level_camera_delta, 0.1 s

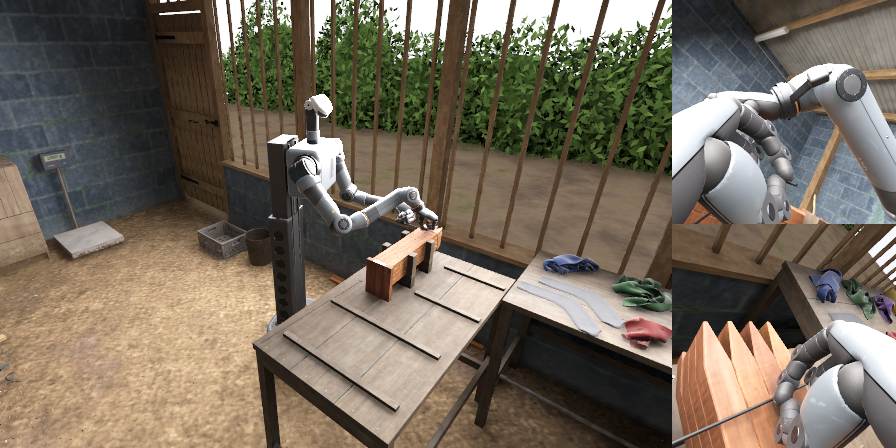R 446 849 1658, 1 100 -2, 100 -1 -1, 0, tips 15 42 107, 24 48 108, 6 45 63, -14 43 56. L 324 832 1758, -63 -6 -77, -64 60 48, 0, tips 13 -43 107, 24 -49 109, 6 -45 63, -14 -43 56. Base. Camera 1815, 0 44 90, 100 0 0

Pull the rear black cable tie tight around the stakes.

R501499498501500500500t504508496i499493495m500500500r500500500 L493499504495503487500t505494497i499507495m500500500r500500500 B500500500
